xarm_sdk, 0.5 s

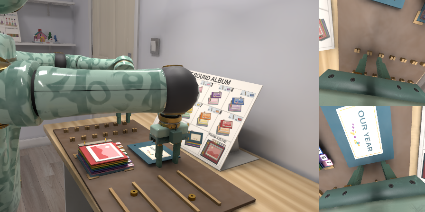R 561 -114 22, 0 0 -100, 100 -3 0, 50. L 554 194 67, 1 0 -100, -100 3 -1, 28. Camera 111 -741 401, 53 81 -25, 84 -54 5
right.set_servo_cartesian([561.1, -114.1, 22.1, -179.8, -0.2, 88.5])
right.set_gripper_position(385)
left.set_servo_cartesian([554.3, 193.5, 67.0, -179.6, 0.1, -91.8])
left.set_gripper_position(215)

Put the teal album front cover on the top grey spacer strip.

right.set_servo_cartesian([561.2, -104.8, 21.5, -179.8, -0.3, 88.5])
left.set_servo_cartesian([554.5, 193.8, 66.8, -179.6, 0.0, -91.8])
